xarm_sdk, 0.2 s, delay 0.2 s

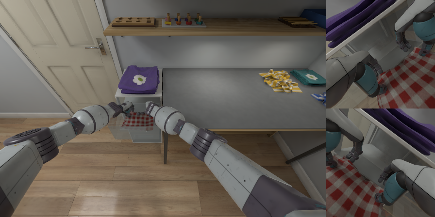R 861 111 642, 14 3 -99, 98 13 14, 38, tips 21 29 153, 30 88 155, 6 87 155. L 859 278 640, 14 -3 -99, -97 20 -14, 39, tips 21 -28 153, 30 -88 154, 6 -87 154. Base. Head 0 49. Camera 162 0 1494, 66 0 -75, 0 -100 0
right.set_servo_cartesian([861.2, 111.4, 641.9, 171.8, -0.3, 97.8])
right.set_gripper_position(275)
right.move_thumb(21.1, 28.6, 153.0)
right.move_index(29.8, 87.5, 154.7)
right.move_middle(5.7, 87.4, 154.6)
left.set_servo_cartesian([858.5, 278.4, 639.9, -172.0, -0.3, -101.7])
left.set_gripper_position(278)
left.move_thumb(21.5, -28.1, 152.9)
left.move_index(29.8, -87.6, 154.3)
left.move_middle(5.8, -87.3, 154.2)
base.move(0.0, 0.0, 0.0)
head.move(0.0, 48.8)

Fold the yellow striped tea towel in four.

right.set_servo_cartesian([857.2, 111.8, 654.7, 171.8, -0.3, 97.8])
right.set_gripper_position(277)
right.move_thumb(21.0, 28.6, 153.1)
right.move_index(29.6, 87.9, 154.9)
right.move_middle(5.7, 87.6, 154.6)
left.set_servo_cartesian([854.6, 278.7, 652.7, -172.0, -0.3, -101.7])
left.set_gripper_position(281)
left.move_thumb(21.5, -27.9, 152.8)
left.move_index(29.8, -88.0, 154.3)
left.move_middle(5.9, -88.1, 154.5)
head.move(-0.2, 48.8)
